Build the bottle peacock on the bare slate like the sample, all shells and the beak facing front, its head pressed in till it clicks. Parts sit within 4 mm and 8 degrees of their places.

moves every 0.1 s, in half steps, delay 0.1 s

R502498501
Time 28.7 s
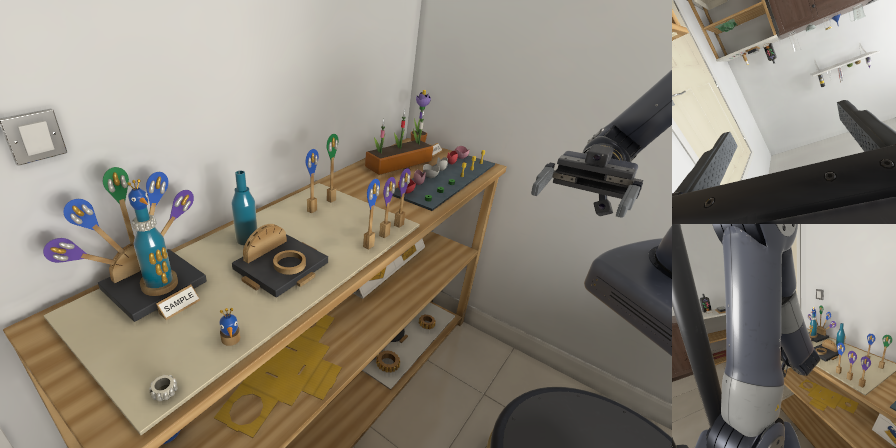C531 R593574393436507423576493436110e665493426

B500503500
B499509500
B498518500
B498528500
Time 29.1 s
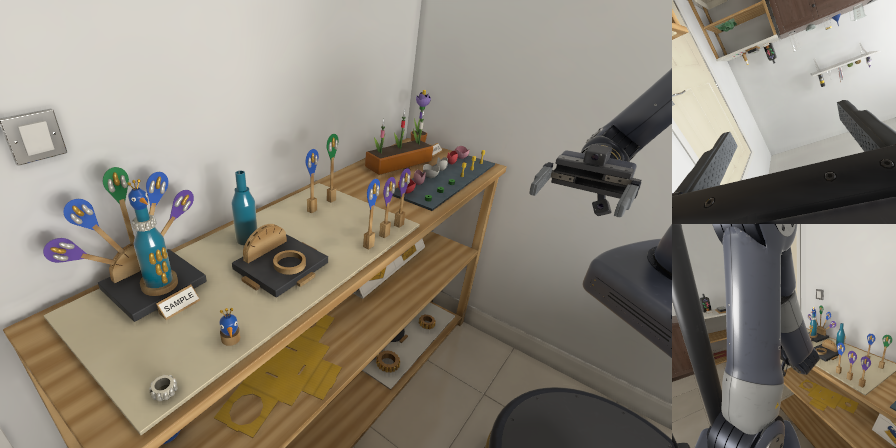C531 R592573392436507423576493436110e664493425

R498502499 B497537500
B496545500
B495552500
B495558500
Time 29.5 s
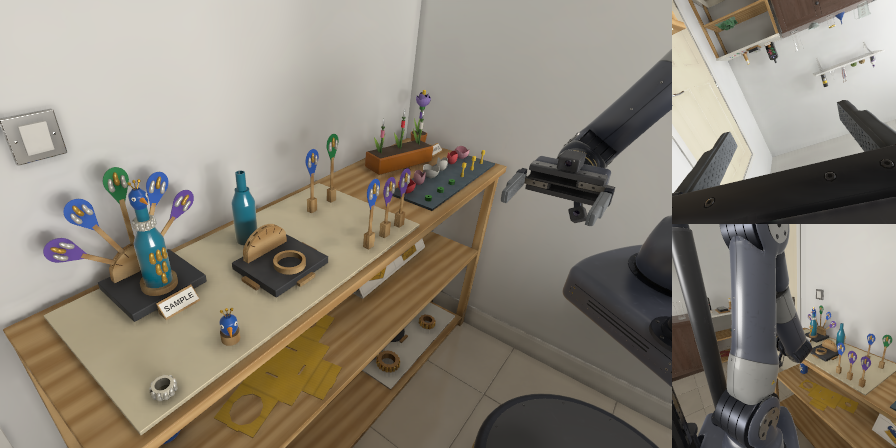C531 R573573384436507423576493436110e644493417

B495561500
B495566500
B495569500
B494569500
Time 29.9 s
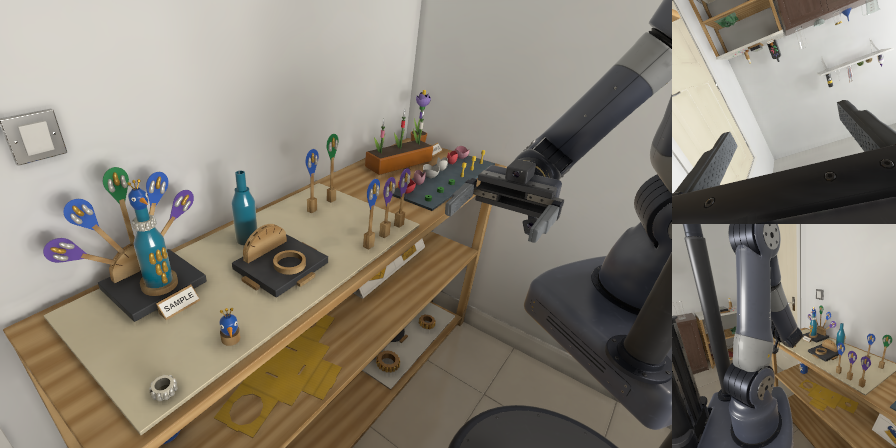C531 R547574372436507423576493436110e618493405

B494569500
B494569500
B495565500
B495562499
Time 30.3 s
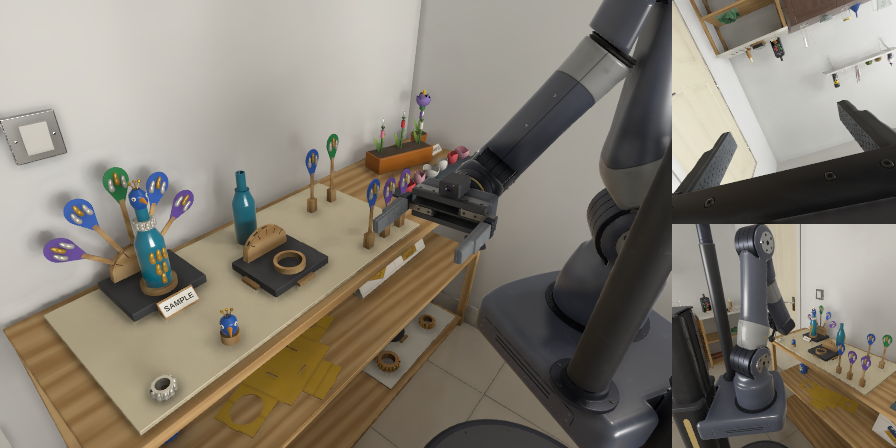C531 R523574362436507423576493436110e598493396

B495556500
B496549500
B496543500
B497535500
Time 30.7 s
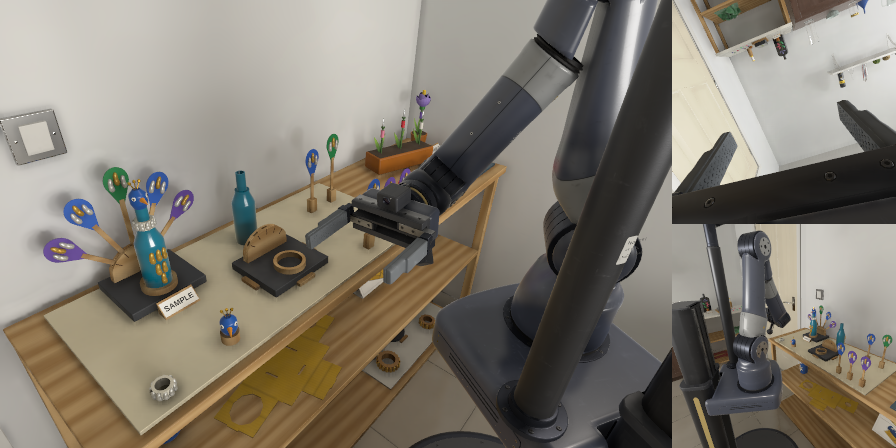C531 R502574352436507423576493436110e575493386

B498526500
B499517500
hold
hold
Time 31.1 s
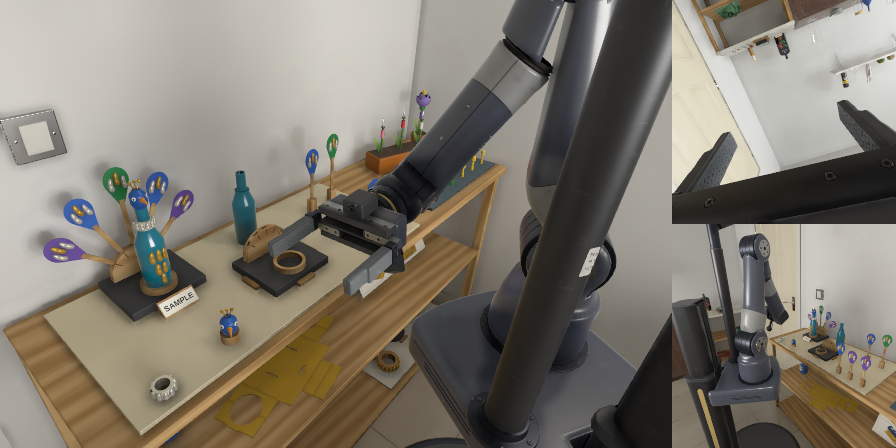C531 R492574348436507423576493436110e564493381

hold
hold
hold
R512506522502498499460
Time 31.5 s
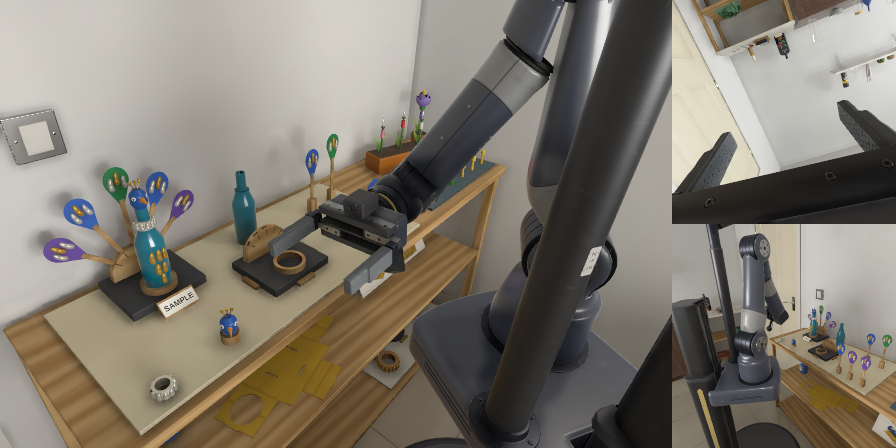C531 R492574348436507423576493436110e564493381

R522514546506498500460
R532520566517494502460
R538524575528488503460
R538524575532486504460
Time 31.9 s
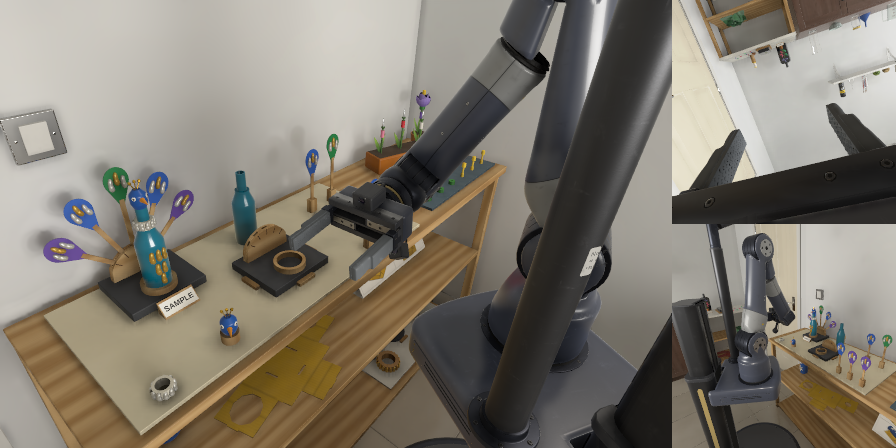C531 R499578361440516422579501439079e565493386

R534522568534484503460
R532520560536484503460
R532520560536484503466
R533520562536484503500
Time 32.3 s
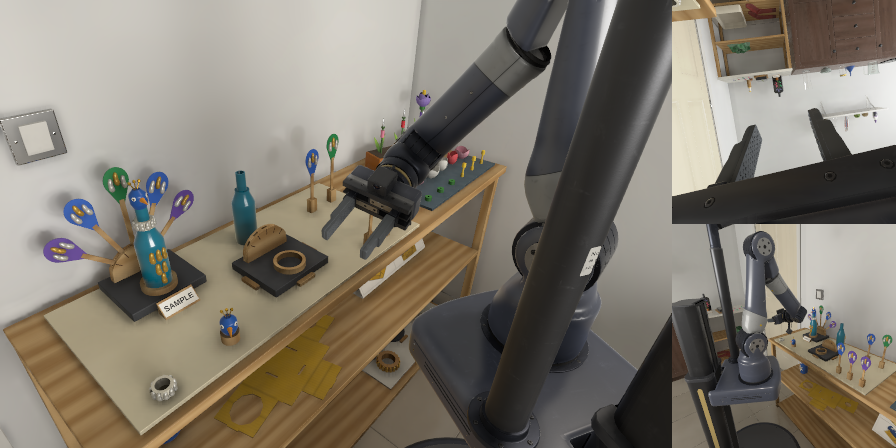C531 R506582375448534422586518451043e570492387

R533520562536484503500
R533520562536484503500
R531520564536484505500
R531518564536484505500
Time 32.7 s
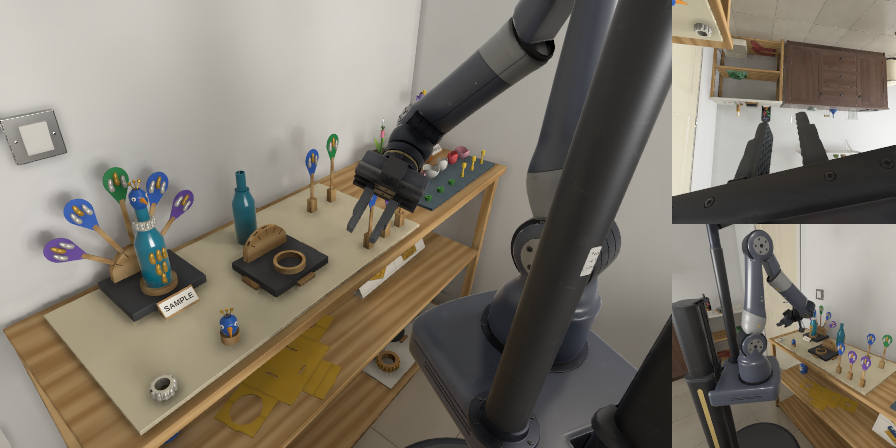C531 R513587388456553427590531468027e573492387

R533518564536484503500
R533518564536484503500
R531518564536486503500
R532518566536486503500
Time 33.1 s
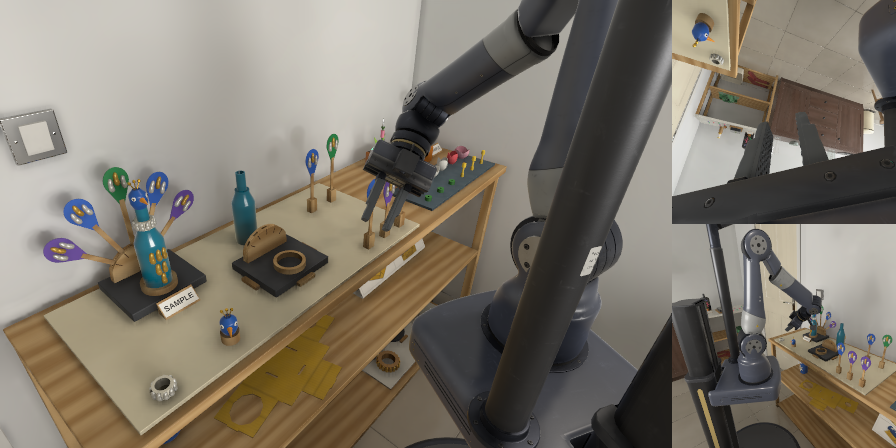C531 R519591402462570439591539488027e575492387

R531518564536484503500
R530518567536484503500
R530518569536484503500
R530518569536484503500
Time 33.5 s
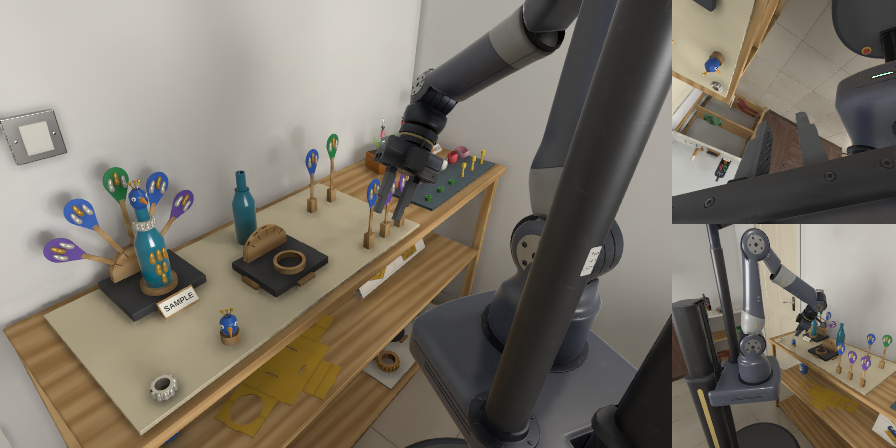C531 R526595417466583455590542509027e576492386

R530518567536486503500
R529516565536486503500
R530516567536486503500
R530516567536486503500
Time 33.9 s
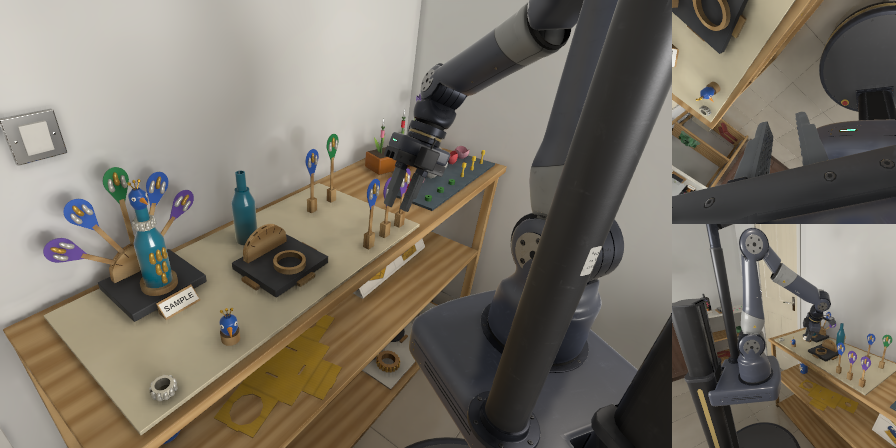C531 R532598429468590472588540528027e577492386

R528518567536484503500
R528518569536484503500
R527518570536486503500
R526518568536486503500
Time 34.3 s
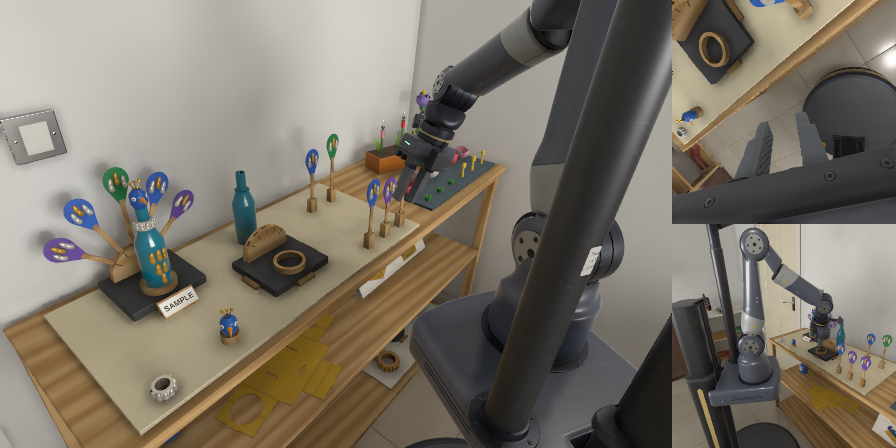C531 R538603446467594495581531549027e578492388

R526518568536486503500
R524520568536486503500
R522520567536486503500
R519522565536484503500
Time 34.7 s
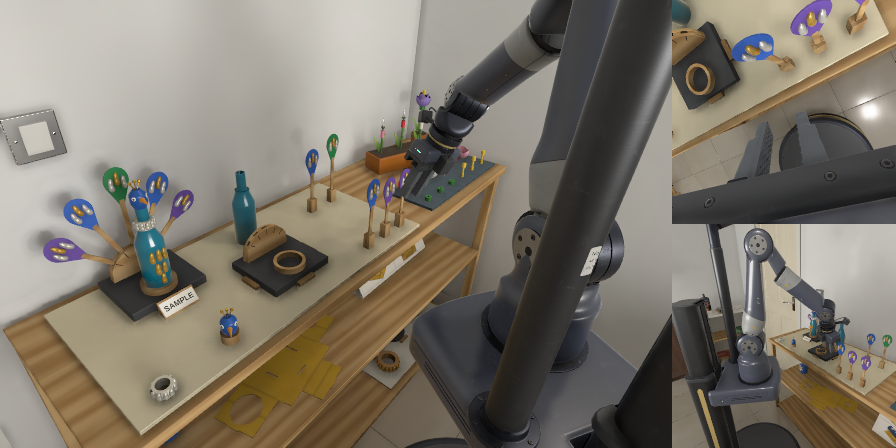C531 R543607460464592516575518564027e578493394

R518526568536484503500
R511538574533486502500
R506550577529488501500
R498550556519494501500
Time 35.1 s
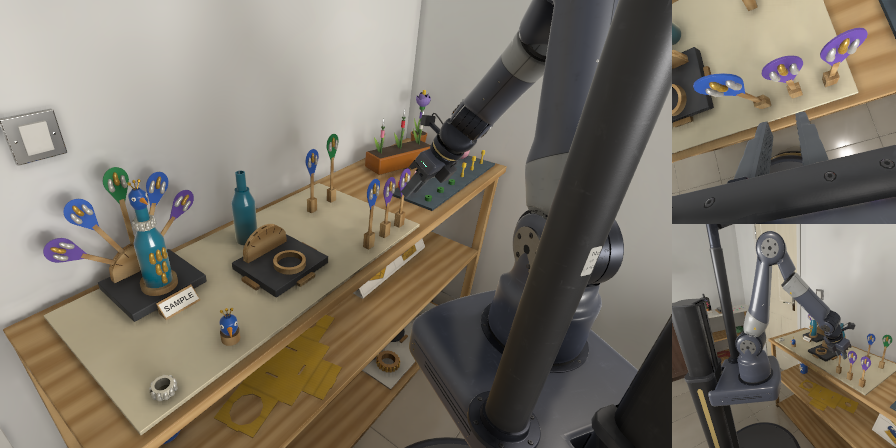C531 R545614474460586532567504574027e578495403

R492540533
R491522515
hold
hold
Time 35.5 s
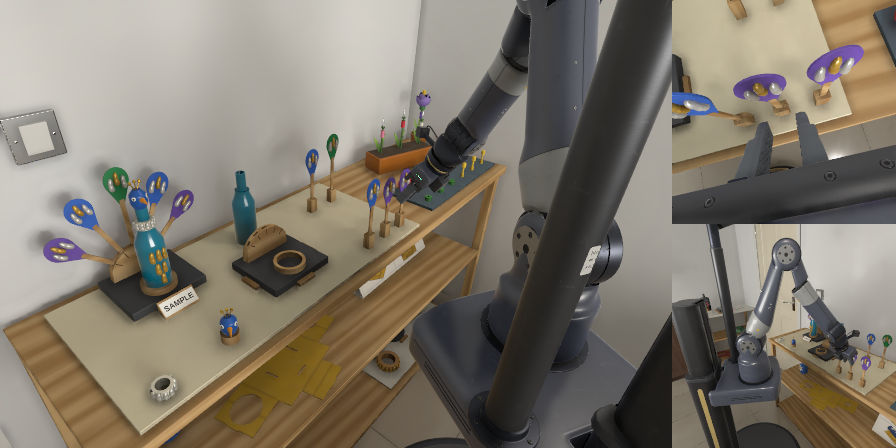C531 R544621481459584536566500575027e576500415

hold
R499500498500498500500
R498502499
R490514503
R479530508
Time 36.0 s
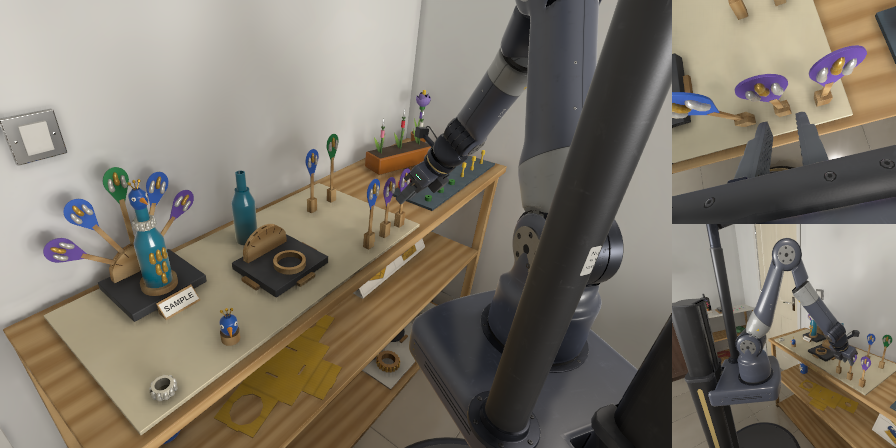C531 R543623481459584536566500575027e575501417

R467548515501500502500
R461560518
R467554517
R480538511
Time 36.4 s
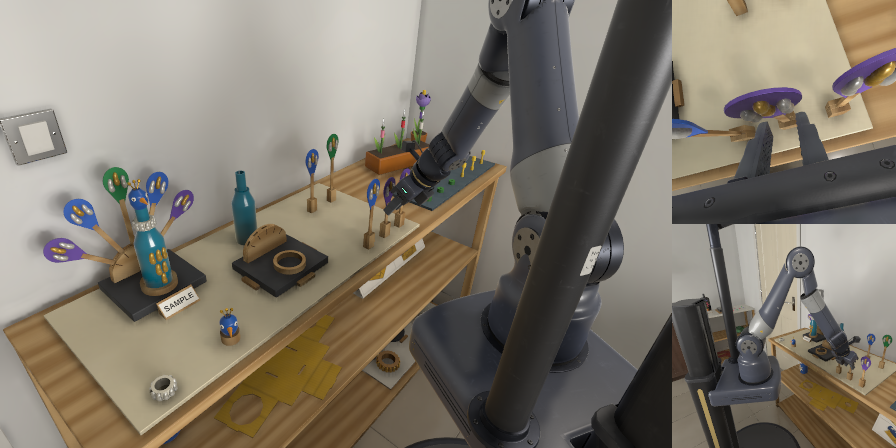C531 R536634485458584536566501575027e569509428

R491516506
R499504502
hold
hold
hold
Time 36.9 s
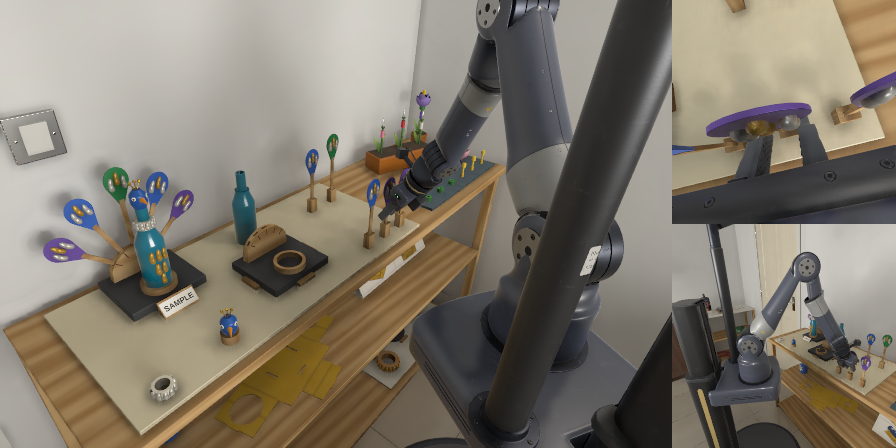C531 R534636486458583536566500575027e568511430

hold
R503498497
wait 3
R502498499500500500472
hold
hold
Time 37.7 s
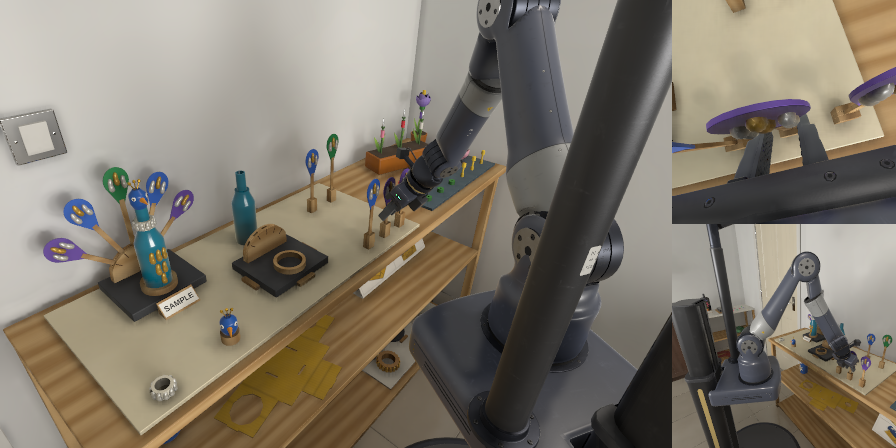C531 R535636485458584536566501575027e568510430

hold
hold
hold
R499486498
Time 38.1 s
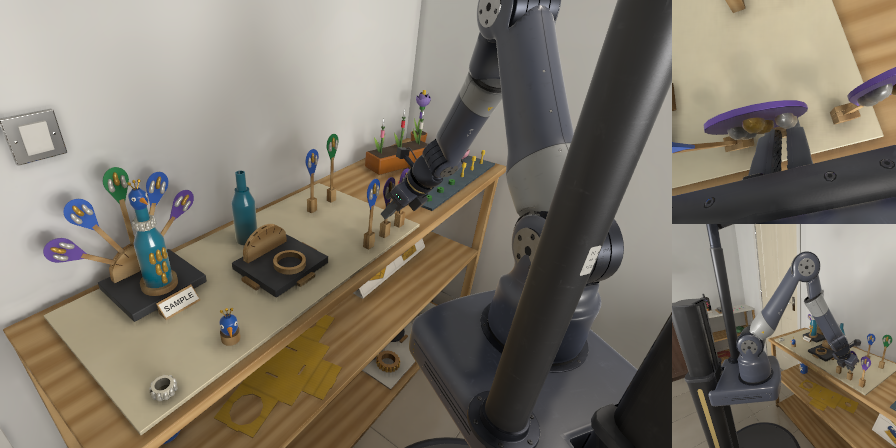C531 R535636486458583536566500575008e568510430

R499462498
R500434500
R499414502
R485406506501498502500
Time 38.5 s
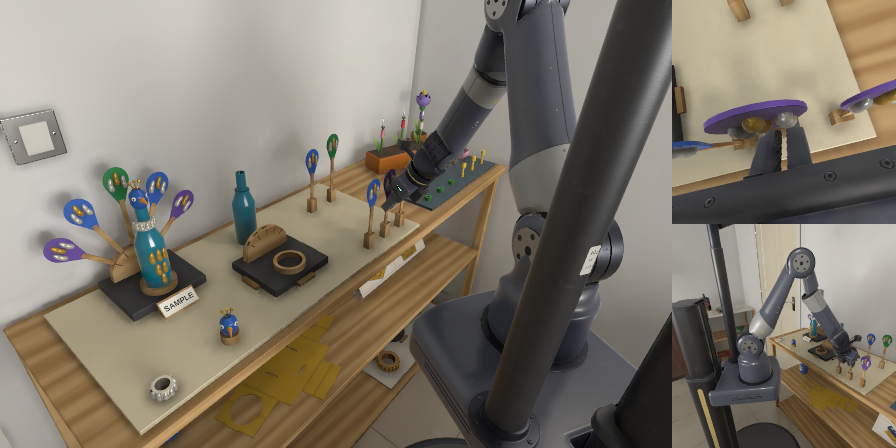C531 R535626486458584536566500575008e571504420

R463404510
R439418504502500499500
R417436491505502497500
R409458476508500492500
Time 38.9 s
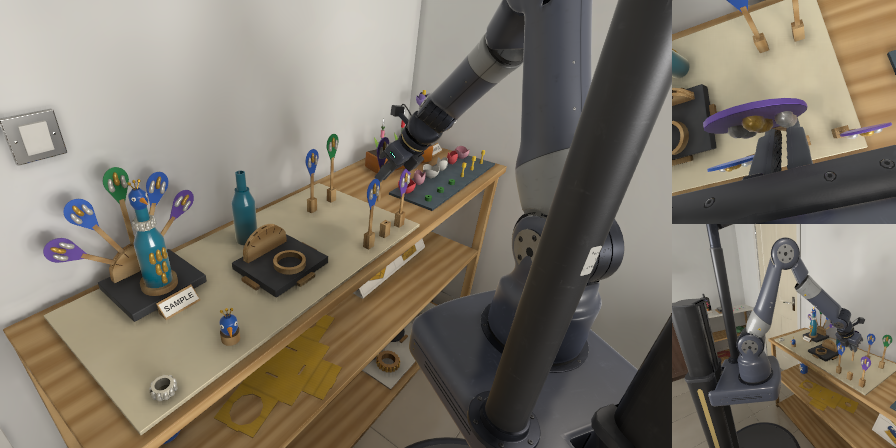C531 R525608487459583537565499576008e569498409

R413476467513500488500
R421486465515500488500
R423492460515500488500
R430496461515500488500
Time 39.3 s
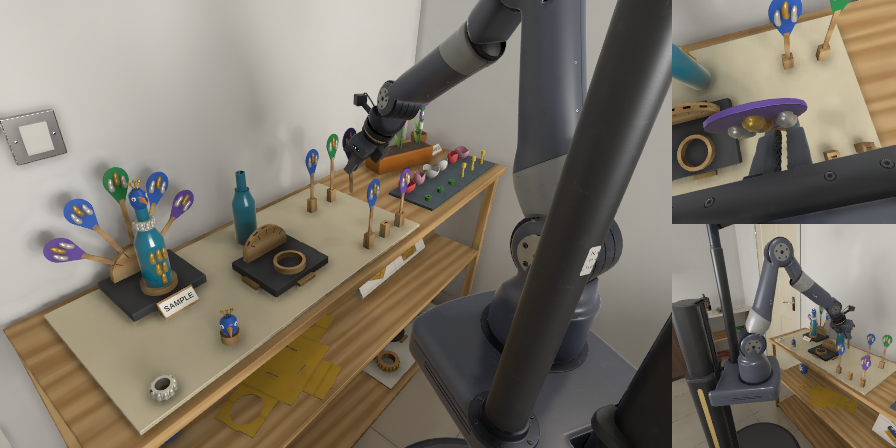C531 R508603481466583544565487575008e563497404

R429502457517500487500
R423506450519500485500
R419508445518502483500
R414510442520502482500
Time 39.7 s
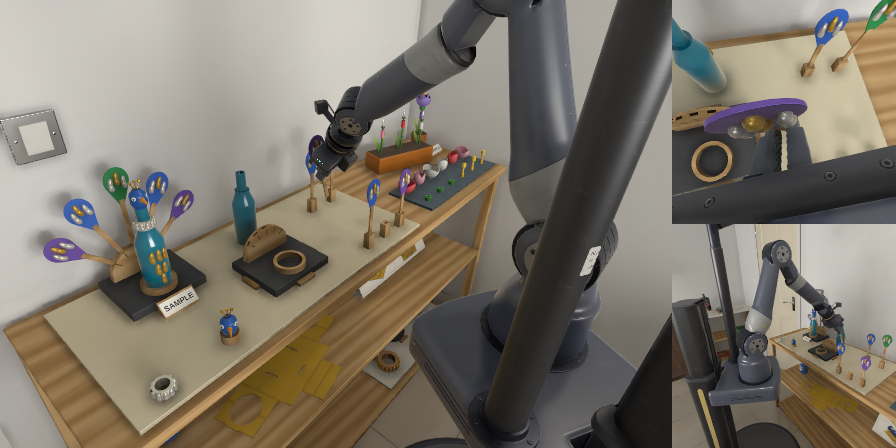C531 R490604470476580556561468572008e550500399

R416516441522500482500
R416520439522500482500
R418522441520500482500
R420524440520500482500
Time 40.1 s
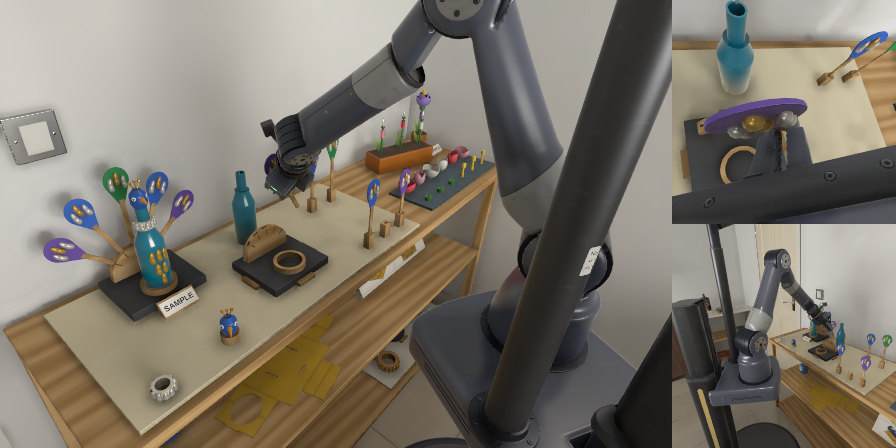C531 R471607458487572568556449565008e533508394

R418528439522500482500
R420532440522500482500
R425536443519500485500
R429540450515500488500
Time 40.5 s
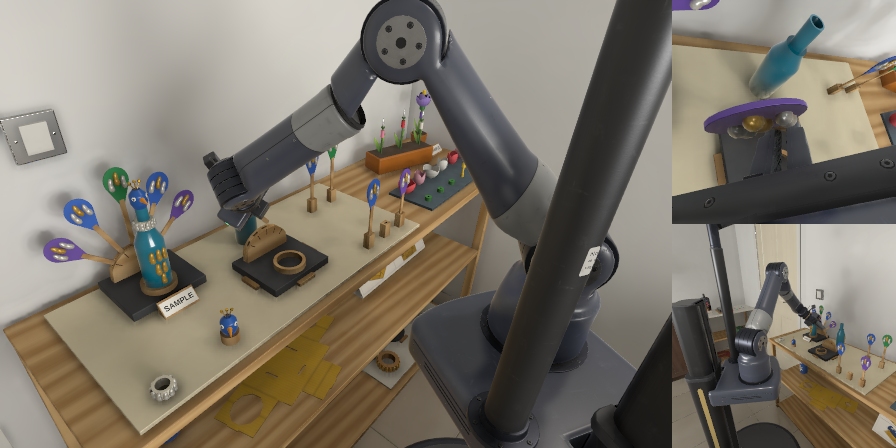C531 R455613447496563578549434557008e519518388

R445540463510500491500
R471532483
R491522496502498499500
hold
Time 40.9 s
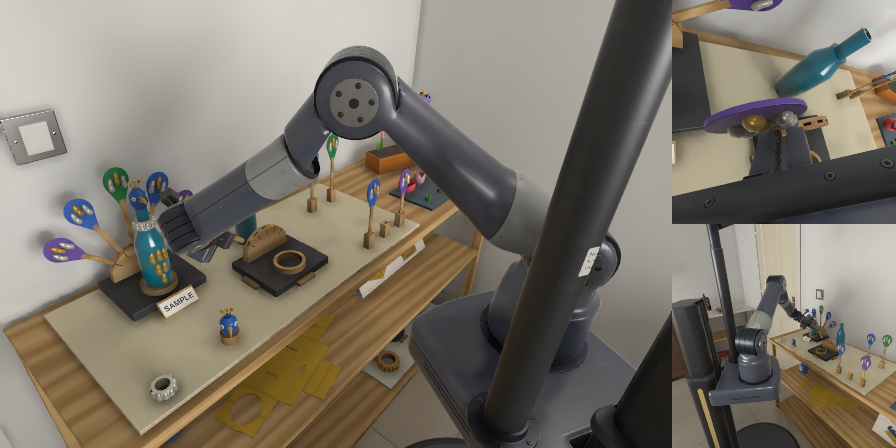C531 R443621439500557582544426551008e506532383

hold
hold
R502500501
R505500505
R506502509
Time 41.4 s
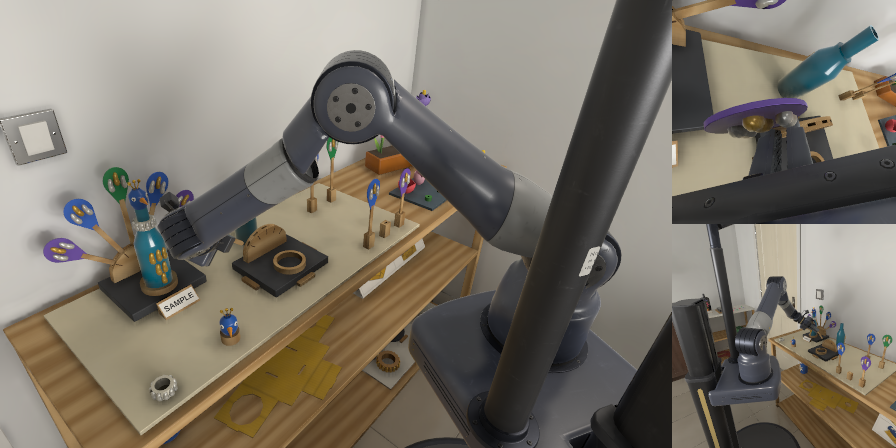C531 R443623439499556583544426551008e506533383

R509502510502500501500
R508504508
R508506508
R508506508
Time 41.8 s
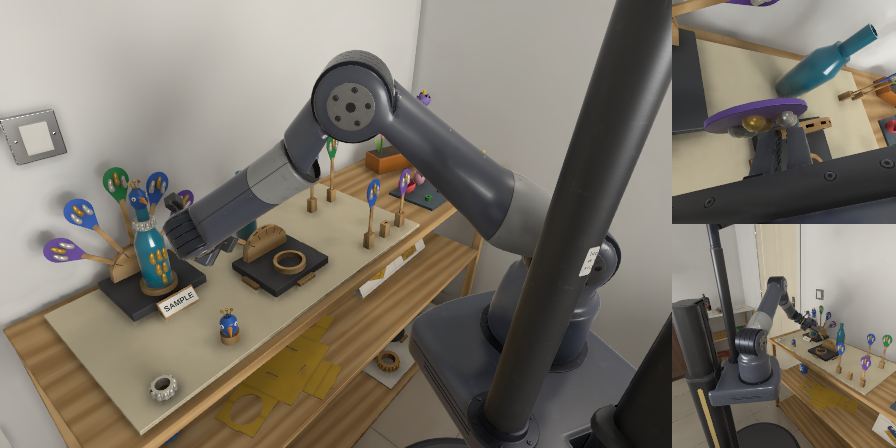C531 R444624441499555583544425550008e506533385

R508506506
R508506506
R508506506
R508506506
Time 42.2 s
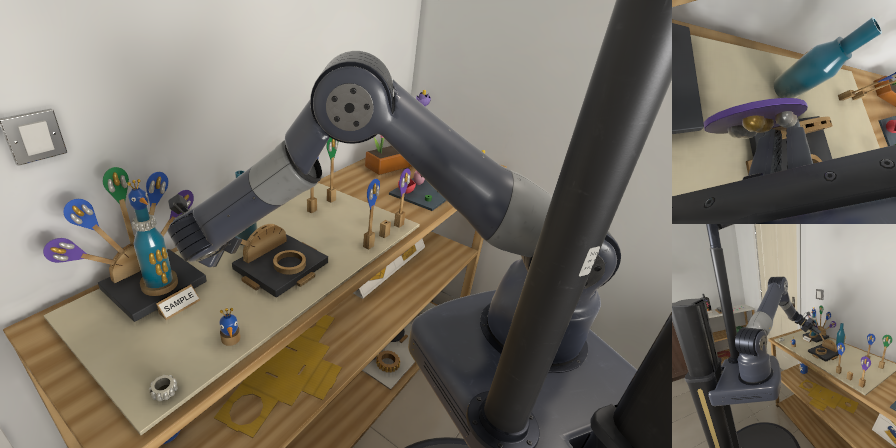C531 R445625442499555583544425550008e506533385

R508506506
R508506506
R508506506
R508506506
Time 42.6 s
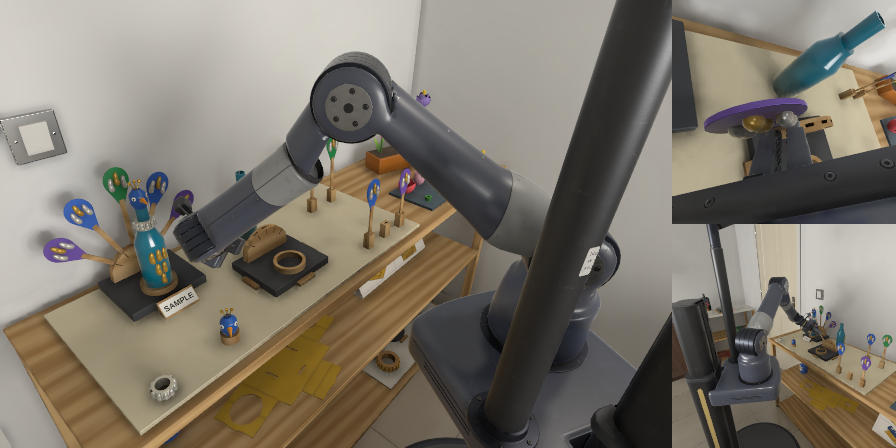C531 R447627444499555583544425550008e506534386

R508506506
R508506506
R508506506
R508506506
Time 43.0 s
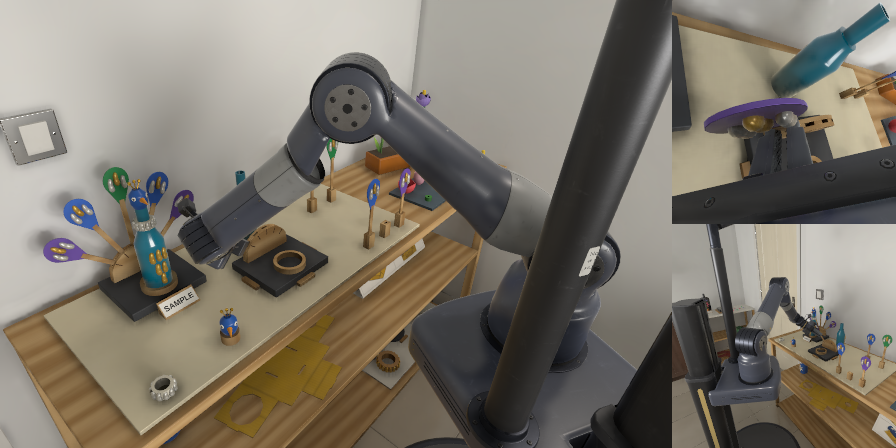C531 R448629445499555583544425550008e506534387

R508506506
hold
hold
R502498499
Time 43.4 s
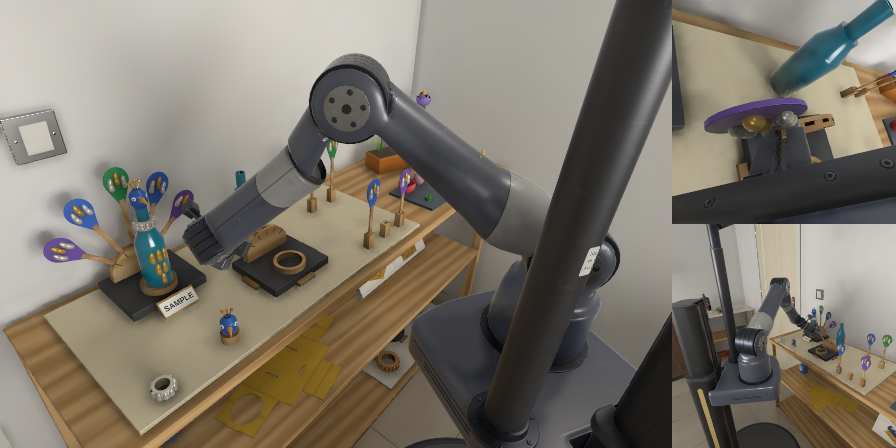C531 R449630446499555583544425550008e506535388

hold
R502498499500500500519
hold
hold
hold
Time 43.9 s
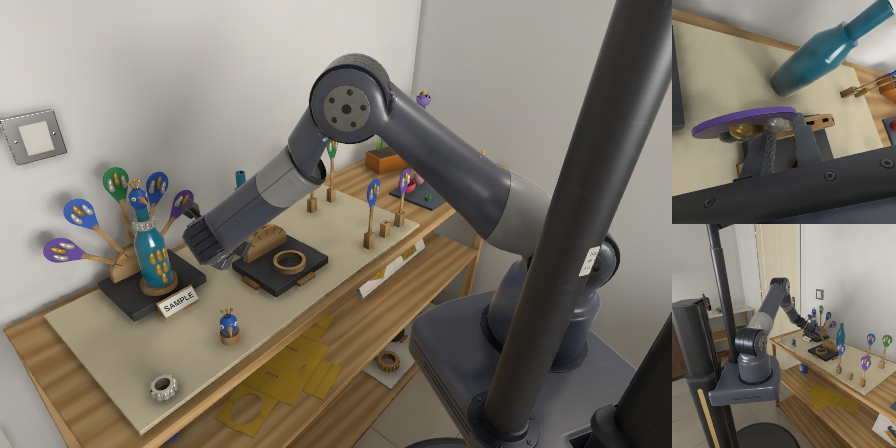C531 R449630446499555583544425550027e506535388

hold
R503490487
R503476466
R510460452
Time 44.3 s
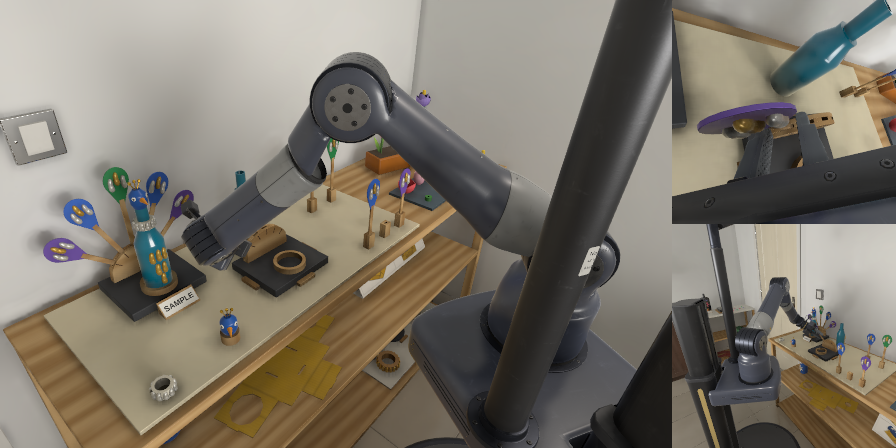C531 R449628443499555583544425550027e506533386

R518452450499500502500
R540446463493502506500
R567440480487502512500
R585442502479500516500
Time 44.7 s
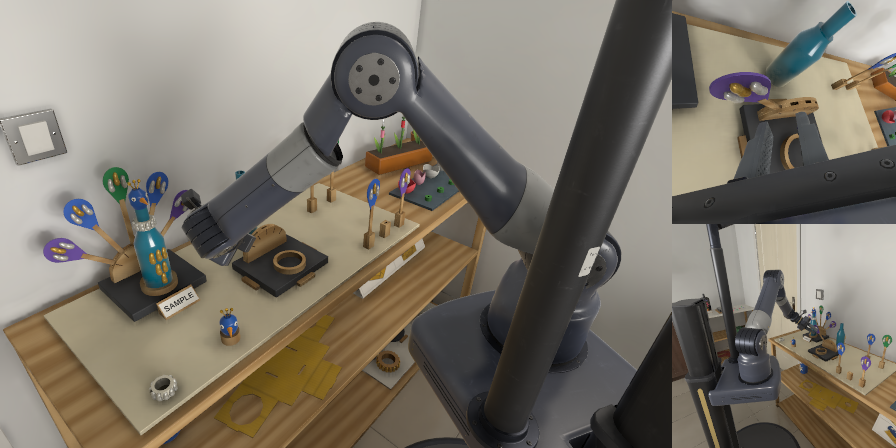C531 R457617435497559581547430553027e516520382

R593446515476500519500
R593456523475500521500
R595462531475500521500
R596468535475500521500
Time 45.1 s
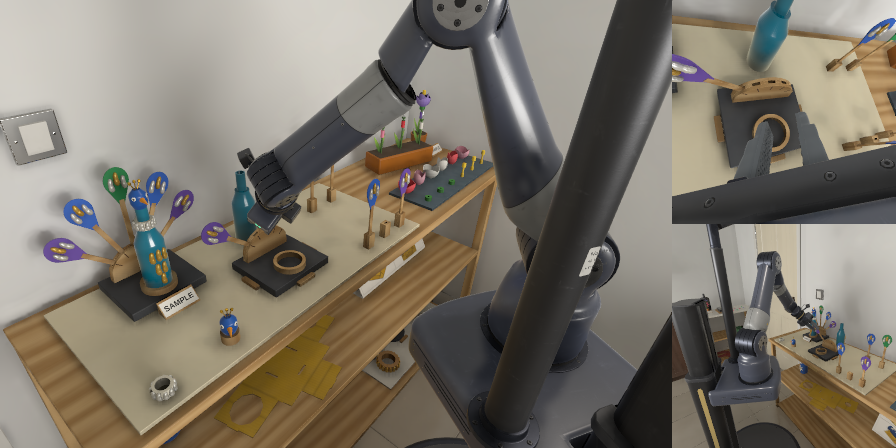C531 R474608439488570570555446564027e534505385

R597472539475500521500
R596480541475500521500
R596486543474500519500
R584492538478500518500
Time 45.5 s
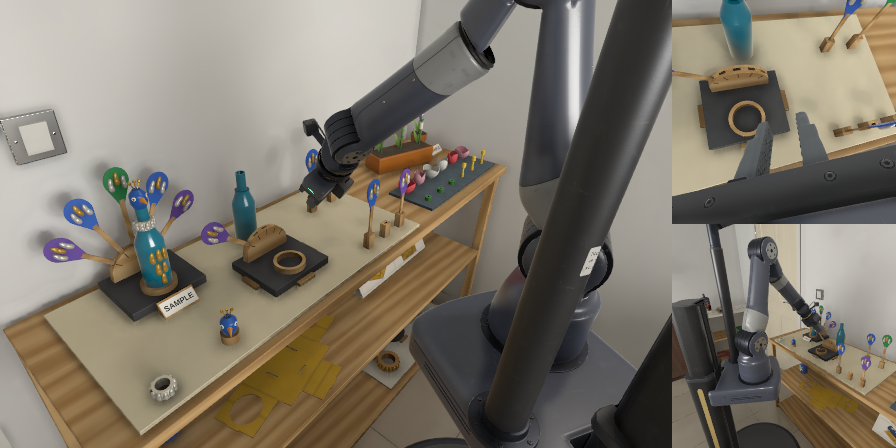C531 R498603448474581553563473573027e563494387

R563498529485500514500
R554500525487500512500
R552502524488500509500
R552506526488500509500
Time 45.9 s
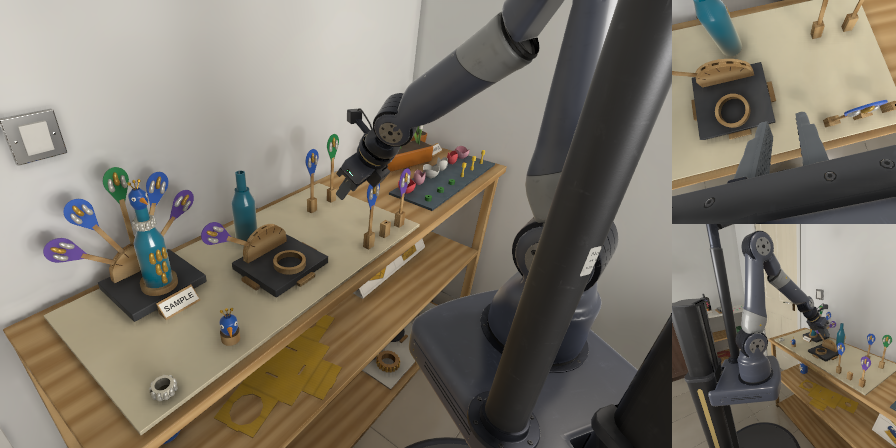C531 R509603453466583545565486575027e570492386

R552512526488500509500
R552514526489500507500
R555522529489500507500
R558540539493500506500
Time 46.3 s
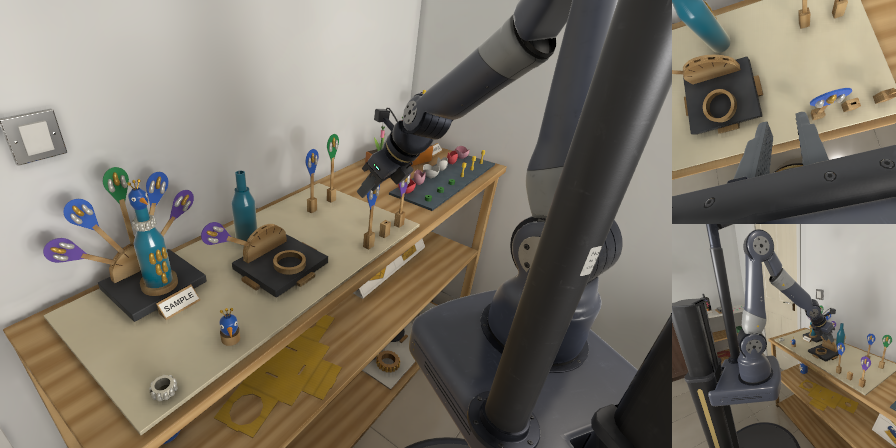C531 R520605458461584537565497576027e573492389

R553560546
R526574545
R500576539
R485566529
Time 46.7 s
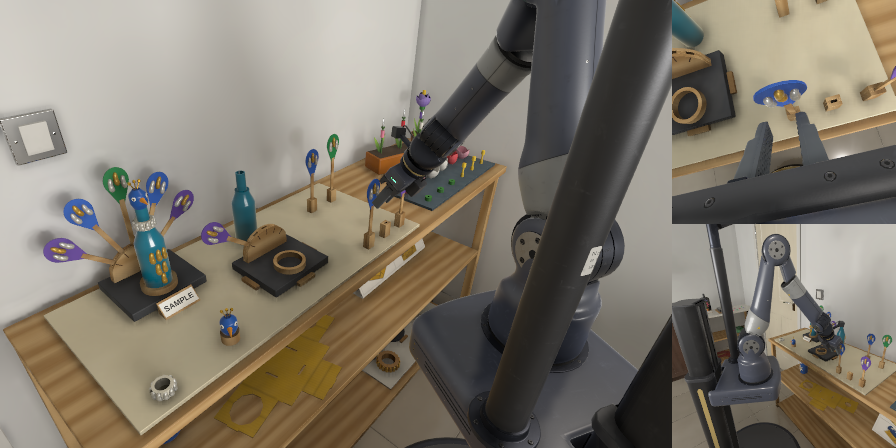C531 R527621468459584535565501576027e568498408

R481552522
R479540516
R483530515
R493516506
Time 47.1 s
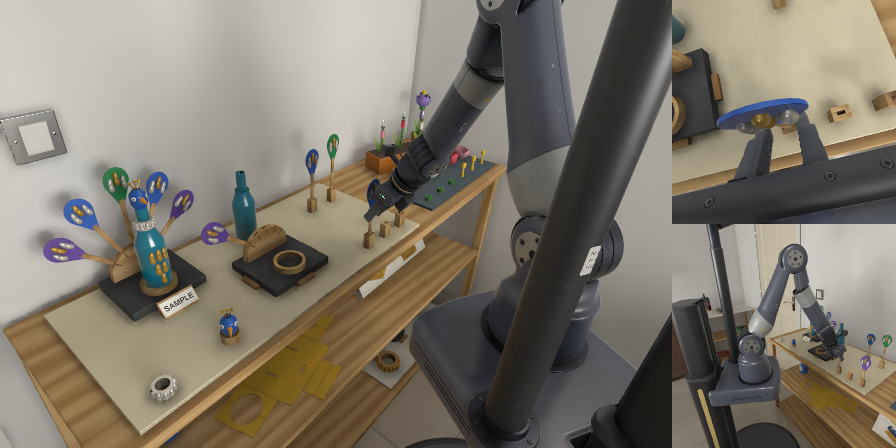C531 R524630472459584536565500576027e563504417

R499504502500500500500
hold
hold
R501498498500500500472
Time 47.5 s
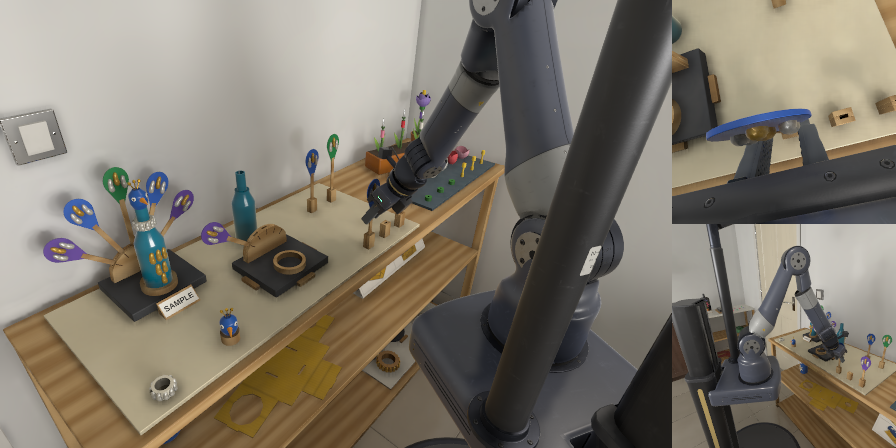C531 R523631473459584536565500576027e562505420

hold
hold
hold
hold
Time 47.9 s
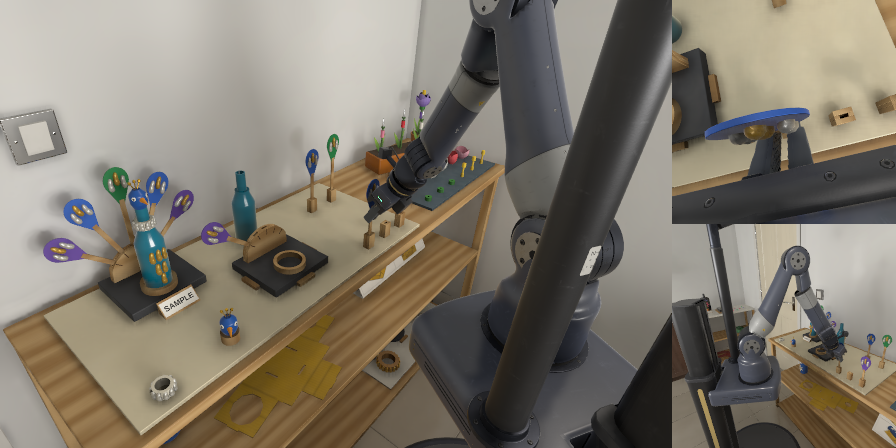C531 R523631473459584536565500576009e562505419

hold
R502492499
R500470500
R500448500
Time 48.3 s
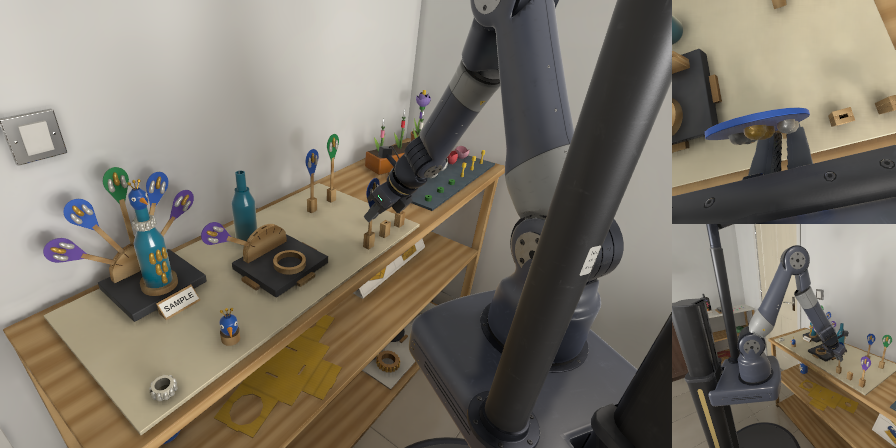C531 R523630473459584535565500576009e562505419

R499428498
R493416496502500499500
R472418489504500499500
R451426480507500496500
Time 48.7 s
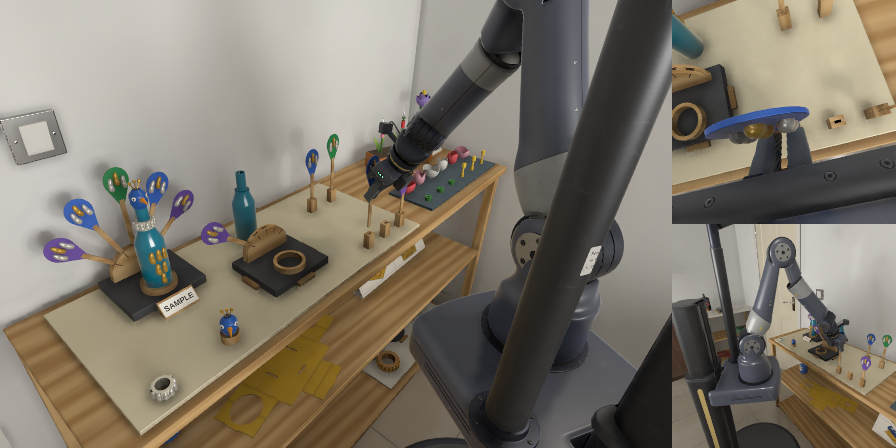C531 R521614472459584536565499576009e567498407

R433442472508500492500
R421454467508500492500
R412464465510500491500
R407472462510500491500
